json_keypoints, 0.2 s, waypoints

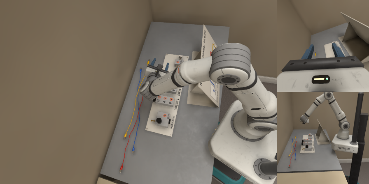R 579 0 1155, 35 -86 -37, -93 -28 -23, 63. Base. Camera 229 406 1940, 39 -23 -89, -78 -60 -19
{"arm": {"points": [537.2, 103.2, 1198.8, 617.8, 11.2, 1164.4, 540.1, -11.9, 1145.0]}, "base": [0.0, 0.0, 0.000]}

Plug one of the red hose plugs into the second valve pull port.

{"arm": {"points": [577.1, 118.9, 1166.0, 648.9, 30.8, 1115.3, 586.5, 11.4, 1104.1]}}
